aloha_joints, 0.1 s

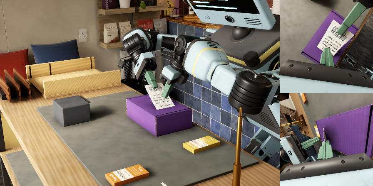R joints 128 47 -85 109 -53 57 -132, 472 -63 147, -9 76 -65, 8 -64 -76, 0. L joints 127 30 -74 117 89 -80 28, 461 17 138, 23 -39 -89, -87 -50 0, 0. Torso joints 322. Base. Camera 1011 1238 580, -33 -89 -31, -93 35 -2
[2.209, 0.527, -1.297, 2.047, 1.545, -1.404, 0.490, 0.00, 2.230, 0.827, -1.482, 1.908, -0.921, 0.997, -2.306, 0.00, 0.322, 0.000, 0.000, 0.000]

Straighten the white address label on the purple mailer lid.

[2.176, 0.493, -1.329, 2.036, 1.490, -1.375, 0.507, 0.00, 2.201, 0.852, -1.510, 1.915, -0.925, 0.978, -2.352, 0.00, 0.327, 0.000, 0.000, 0.000]
